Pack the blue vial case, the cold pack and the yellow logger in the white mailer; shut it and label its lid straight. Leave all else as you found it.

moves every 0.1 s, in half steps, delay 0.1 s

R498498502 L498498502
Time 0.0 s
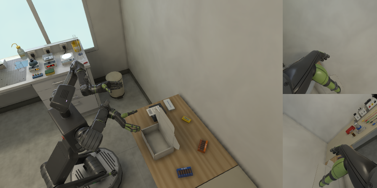C545 R480719417598509515514512402096t515488623i521606624m504606625r487607622l472604602e427688367 L442708480586488450449485415096t515512623i521394624m504394625r487393622l472396602e357710548

R498494502 L498494502
R498484502e500486500 L498484502e500486500
R498470500e500470500 L498472502e502472500
R498458500e500458500 L498458502e500460500
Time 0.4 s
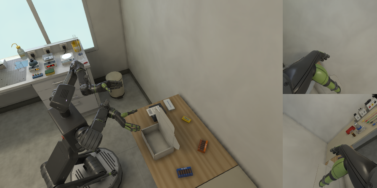C545 R480717417598509515514512402096t515488623i521606624m504606625r487607622l472604602e427687367 L442706480586488451449485415096t515512623i521394624m504394625r487393622l472396602e356709548

R498450502e498456498 L498450502e498454500
R498446502e498456498 L498446502e498452498
R498448502e498456498 L498450500e498454500
R498452502e498458500 L498454500e500456500
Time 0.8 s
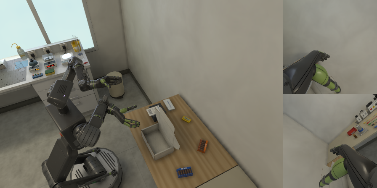C545 R481706417598509515514512402096t515488623i521606624m504606625r487607622l472604602e427678367 L442695480586488451449485415096t515512623i521394624m504394625r487393622l472396602e356700548

R498456502e500458500 L498456500e500458500
R496458500e500458500 L496458502e500460500
R496458500e500458500 L496458502e500458500
R498456500e500458500 L498456502e500458500
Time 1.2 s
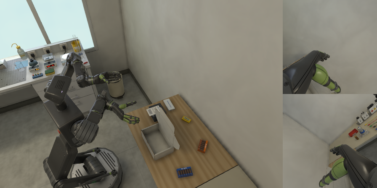C545 R481697417598509515514512402096t515488623i521606624m504606625r487607622l472604602e426669367 L442686480586488450449485415096t515512623i521394624m504394625r487393622l472396602e356691548

R498456502e502458500 L498456500e500458500
R498456502e500458500 L498458500e502458500
R496458500e500458502 L496460500e500460500
R496462500e502458502 L496464502e502462502
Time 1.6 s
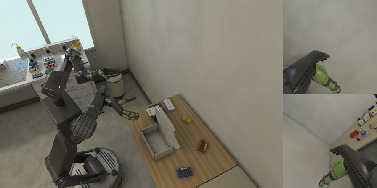C545 R481687417598509515514512402096t515488623i521606624m504606625r487607622l472604602e426658367 L443676480586488450449485415096t515512623i521394624m504394625r487393622l472396602e356679548

R496472500e506462506 L496472502e504468502
Re506478504 Le504482500
hold
hold
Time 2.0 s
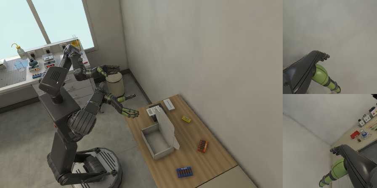C545 R481684417598509515514512402096t515488623i521606624m504606625r487607622l472604602e427652367 L443673480586489450449485415096t515512623i521394624m504394625r487393622l472396602e357675548

R496494500
hold
hold
Li499500500m500504500
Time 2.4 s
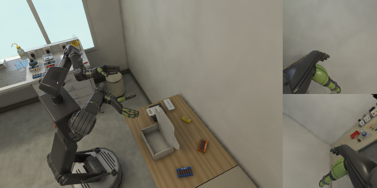C545 R481684417598509515514512402096t515488623i521606624m504606625r487607622l472604602e427653367 L442673480586488450449485415096t515512623i521394624m504394625r487393622l472396602e357675548

Li498500500m500524497r500516501l500505502
Li496500500m501550480r500543492l502529507
Li495500500m502554456r502562465l506558491
Lm502533457r503547448l507558463
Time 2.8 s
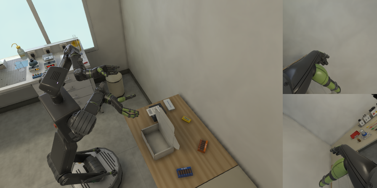C545 R481684417598509515514512402096t515488623i521606624m504606625r487607622l472604602e427653367 L443673480586488450449485415078t515512623i517394624m505445604r488440611l474429608e357675548

Lm501511475l505531455
Lm500503493r501503481l501506468
Lm500501495
Lr500499496l500500495
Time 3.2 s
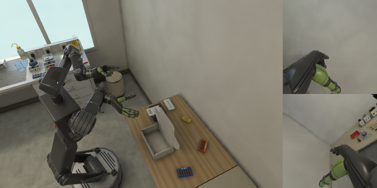C545 R481684417598509515514512402096t515488623i521606624m504606625r487607622l472604602e427653367 L443673480586488450449485415071t515512623i515396624m506457577r490461570l479461562e357675548

Ri499500500m500496500
Ri497500500m500476497r500484501l500495502 Lr500500498
Ri496500500m501450480r500456492l502471507 Lr500500499
Ri495500500m502446456r502438465l506442491
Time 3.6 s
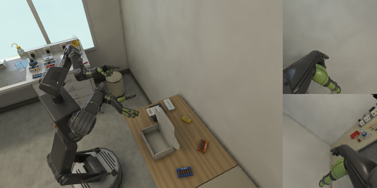C545 R481684417598509515514512402089t515488623i518605624m504578620r487586622l472594606e427653367 L443673480586488450449485415071t515512623i515396624m506456574r490460567l478461559e357675548

Rm502467457r503454448l507442463
Rm501488475l505469455
Rr501497481l501493468
Rm500499495l500500490
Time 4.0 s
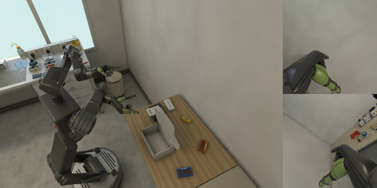C545 R481684417598509515514512402072t515488623i515605624m506544579r490540572l479538567e427653367 L443673480586488450449485415071t515512623i515396624m506456574r490460566l478461559e357675548

Rr500500496l500500495
Rl500501497
Rr500501497l500501498
L498500502498500502500
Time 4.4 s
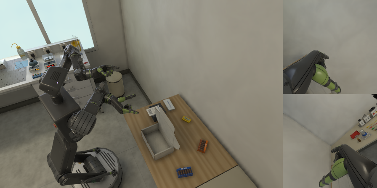C545 R481684417598509515514512402072t515488623i515605624m506544575r490540567l479539560e427653367 L443673480586488450449485415071t515512623i515396624m506456574r490460566l478461559e357675548

L498506502494502504500
L498512504490502508500
L498516506488504512500
L498520508486504514500
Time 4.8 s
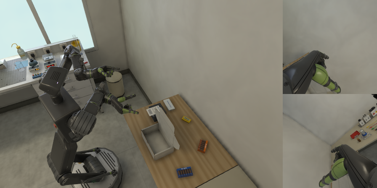C545 R481684417598509515514512402072t515488623i515605624m506544575r490540566l479539560e427653367 L443675481586490450449478417071t515512623i515396624m506456574r490460566l478461559e357676549

L498526508482504516500
L496530506478506520500
L494532506474508522500
L492534504470508524500
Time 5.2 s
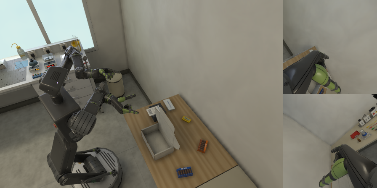C545 R481684417598509515514512402072t515488623i515605624m506544575r490540566l479539560e427653367 L443681482585494448450460423071t515512623i515396624m506456574r490460566l478461559e356680551

L490538502466508526500
L488538502464510528500
L484536498460512530500
L478534496456512530500
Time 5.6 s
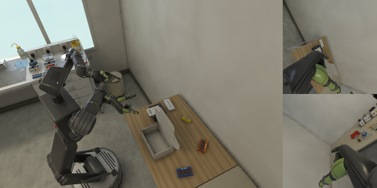C545 R481684417598509515514512402072t515488623i515605624m506544575r490540566l479539560e427653367 L441690482583496444456432441071t515512623i515396624m506456574r490460566l478461559e354687556

L474532494450512529500
L472526492446512531500
L470518490444512531500e478540518
L466510490440512531500e474542518
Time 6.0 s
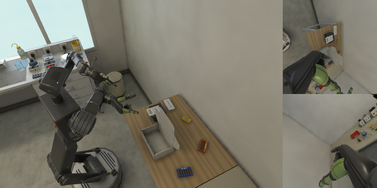C545 R481684417598509515514512402072t515488623i515605624m506544575r490540566l479539560e427653367 L436697480578491439474405481071t515512623i515396624m506456574r490460566l478461559e350698561

L464502492436510531500e472546518
L462492494432510531500e470548516
L464480500430510531500e470550514
L466472508426508531500e466550512
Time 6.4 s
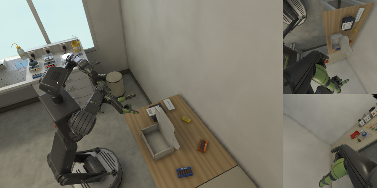C545 R481684417598509515514512402072t515488623i515605624m506544575r490540566l479539560e427653367 L428695479578479441498405531071t515512623i515396624m506456574r490460566l478461559e343708565

L468464516424506531500e464550510
L470458526420504529500e460554508
L474452536418502529500e458552506
L479452550418500529500e454548503
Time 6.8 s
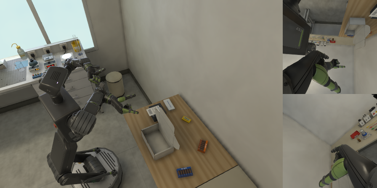C545 R481683417598509515514512402072t515488623i515605624m506544575r490540566l479539560e427653367 L423687484582467453516434574071t515512623i515396624m506456574r490460566l478461559e337716566

L483452562418498531500e452544501
L487454574418496531500e454540497
L491460584418494529500e452538495
L495470594416494529500e450534493
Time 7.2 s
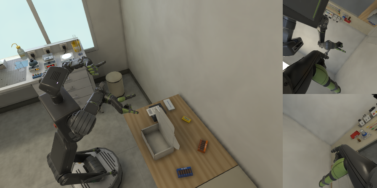C545 R480683417598509515514512402072t515488623i515605624m506544575r490540566l479539560e427653367 L421677500591466477523493597071t515512623i515396624m506456574r490460566l478461559e326725566

L497480602416492531500e448532491
L497490608420492531500e450526489
L497504608420492533500e446522489
L497516606422490533500e450518487
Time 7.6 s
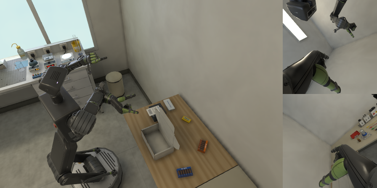C545 R480683417598509515514512402072t515488623i515605624m506544575r490540566l479539560e427653367 L421675523598482499511555583071t515512623i515396624m506456574r490460566l478461559e315731565

L495526602424490533500e454518485
L491536598426490531500e452510485
L489546590428490531500
L487554582428492533500
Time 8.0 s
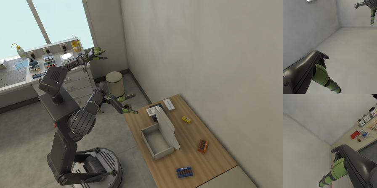C545 R480683417598509515514512402072t515488623i515605624m506544575r490540566l479539560e427653367 L420683545599509508488591541071t515512623i515396624m506456574r490460566l478461559e304734562

L483556568430496533500
L479554554432498531500e458492486
L480556544434498529500
L480556534438498527500e466496486
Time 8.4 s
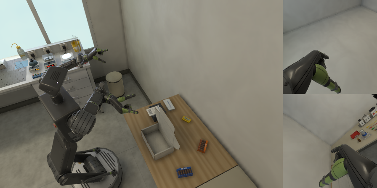C545 R480683417598509515514512402072t515488623i515605624m506544575r490540566l479539560e427653367 L416696560593536499465593490071t515512623i515396624m506456574r490460566l478461559e294732559

L478550526440498527500e470488488
L476548516444500525500e470484488
L476544508446502523500e472486488
L478540500450502523500e476482490
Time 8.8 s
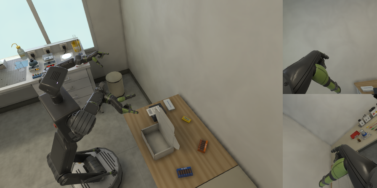C545 R480683417598509515514512402072t515488623i515605624m506544575r490540566l479539560e427653367 L411708564585549480448571453071t515512623i515396624m506456574r490460566l478461559e288730556

L480536494454502521500e482478492
L480532490456504520500e482482492
L480524488460504518500e482484492
L482520486464504518500e486484494
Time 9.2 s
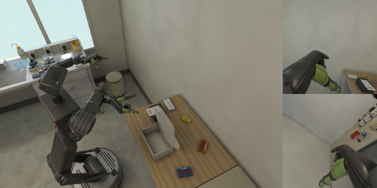C545 R480683417598509515514512402072t515488623i515605624m506544575r490540566l479539560e427653367 L406716562577551461438542434071t515512623i515396624m506456574r490460566l478461559e283726554

L484516484466504516500e492484496
L484512484470504514500e488486494
L486510484474504512500
L490508484476504510500
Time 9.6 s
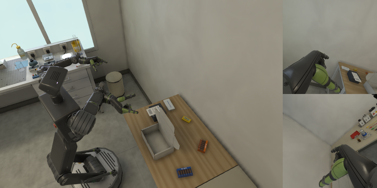C545 R480683417598509515514512402072t515488623i515605624m506544575r490540566l479539560e427653367 L402720559570548447433518428071t515512623i515396624m506456574r490460566l478461559e280723552

L492504486480502508500
L492504488484502508500
L494502488488502506500
L496500492492502504500
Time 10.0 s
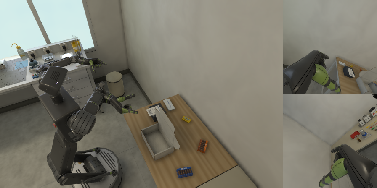C545 R480683417598509515514512402072t515488623i515605624m506544575r490540566l479539560e427653367 L400721556566543438431503428071t515512623i515396624m506456574r490460566l478461559e279720552

L496500494494502502500
hold
L500498498
hold
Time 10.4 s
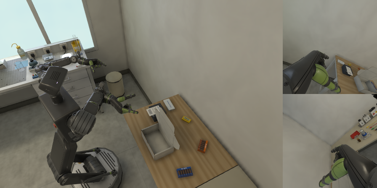C545 R480683417598509515514512402072t515488623i515605624m506544575r490540566l479539560e427653367 L400721555565542437430500428071t515512623i515396624m506456574r490460566l478461559e279719551

hold
hold
hold
L500496496
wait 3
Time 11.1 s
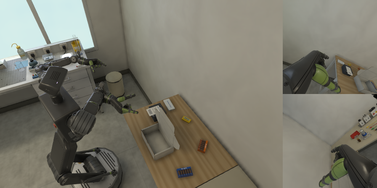C545 R480683417598509515514512402072t515488623i515605624m506544575r490540566l479539560e427653367 L400721555565542437430500428071t515512623i515396624m506456574r490460566l478461559e279719551

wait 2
R500502498500500502500
R502510498502500506500
R502518498504500510500
R502526498506500514500e502504496
R502534498508500520500e500504494
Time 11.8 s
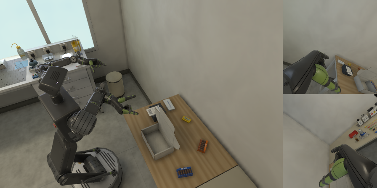C545 R480686417598514515513515402072t515488623i515605624m506544575r490540566l479539560e428653367 L400721555565542437430500428071t515512623i515396624m506456574r490460566l478461559e279719551

R500542498510500524500e504506492
R498552498512500530500e508508490
R494560500516500534500e510510490
R488566504518500538500e510512490
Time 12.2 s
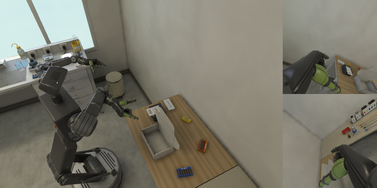C545 R480697417593532517509524403072t515488623i515605624m506544575r490540566l479539560e429655366 L400721555565542437430500428071t515512623i515396624m506456574r490460566l478461559e279719551

R480570508522500542500e512516490
R472574514523502548500e512516488
R464574520527502550500e512516488
R454572523531504552500e514518486
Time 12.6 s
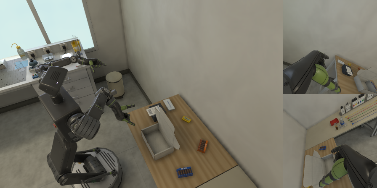C545 R474714420579557523497541409072t515488623i515605624m506544575r490540566l479539560e431657364 L400721555565542437430500428071t515512623i515396624m506456574r490460566l478461559e279719551

R442568529535506556500e514520484
R432560539537508558500e516522484
R425548547541512560500e518526484
R419534555545514564500e518528482
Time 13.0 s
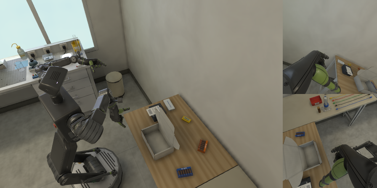C545 R460729428553576537471557424072t515488623i515605624m506544575r490540566l479539560e434661361 L400721555565542437430500428071t515512623i515396624m506456574r490460566l478461559e279719551

R417518563547518567500e518528482
R417498569549522567500e518530484
R423478573549526567500e518532482
R433456575549530569500e518534482
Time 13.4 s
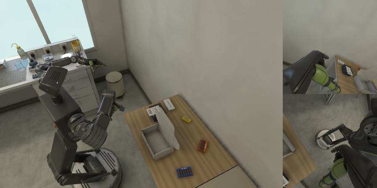C545 R441732444523578559432556452072t515488623i515605624m506544575r490540566l479539560e438666358 L400721555565542437430500428071t515512623i515396624m506456574r490460566l478461559e279719551

R445438575549534571500e518536484
R463424574547538573500e518536484
R485412570545542572500e520538484
R507406562541546572500e520540484
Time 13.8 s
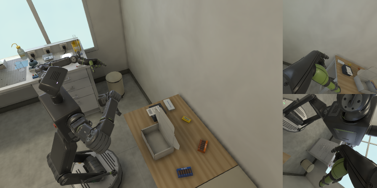C545 R430715463506558581401516496072t515488623i515605624m506544575r490540566l479539560e442674354 L400721555565542437430500428071t515512623i515396624m506456574r490460566l478461559e279719551

R529404554537548574500e518540486
R550408545533548576500e516540486
R568418533527548578500e516540488
R584430523523548578500e516542488
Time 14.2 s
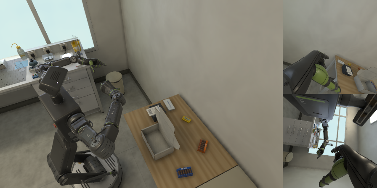C545 R438697473509543590409466525072t515488623i515605624m506544575r490540566l479539560e445680352 L400721555565542437430500428071t515512623i515396624m506456574r490460566l478461559e279719551

R594446513517548578500e514542488
R602466505511546578500e512540490
R602484497507542578500e512540490
R596502491503538578500e512540492
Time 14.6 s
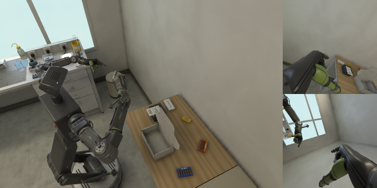C545 R462688476517543589464419546072t515488623i515605624m506544575r490540566l479539560e448689350 L400721555565542437430500428071t515512623i515396624m506456574r490460566l478461559e279719551

R588518487499534576500e510540490
R578534485497530576500e510540494
R566544485495526574500
R552550485491520572500
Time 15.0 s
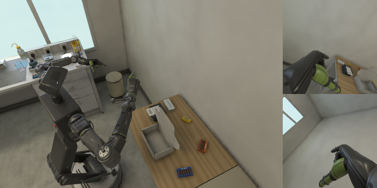C545 R478695473509553584523416550072t515488623i515605624m506544575r490540566l479539560e451698348 L400721555565542437430500428071t515512623i515396624m506456574r490460566l478461559e279719551

R540554482491514570500
R526552484491510566500
R514552486491506562500
R504550488491504558500
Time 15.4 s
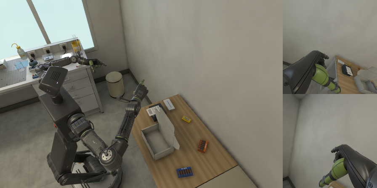C545 R484706471491558581560439551072t515488623i515605624m506544575r490540566l479539560e451702348 L400721555565542437430500428071t515512623i515396624m506456574r490460566l478461559e279719551

R496546490491502554500
R490538492493498548500
R486532492494496544500
R482526492496496540500e500514498
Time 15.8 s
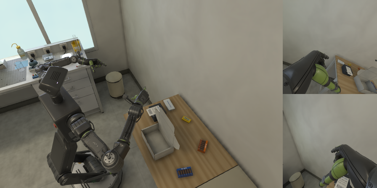C545 R482716469469554578579469554072t515488623i515605624m506544575r490540566l479539560e452708347 L400721555565542437430500428071t515512623i515396624m506456574r490460566l478461559e279719551

R482520494496496536500e500510498
R482516496498494530500e502506502
R484514496498494526500
R486508496498496520500
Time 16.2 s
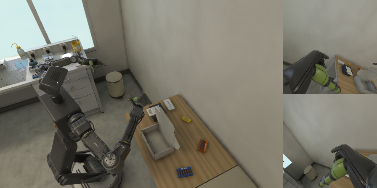C545 R477720468451545575582493557072t515488623i515605624m506544575r490540566l479539560e452711347 L400721555565542437430500428071t515512623i515396624m506456574r490460566l478461559e279719551

R490504496498498514500
R492502496500498508500
R494500498500498504500
hold
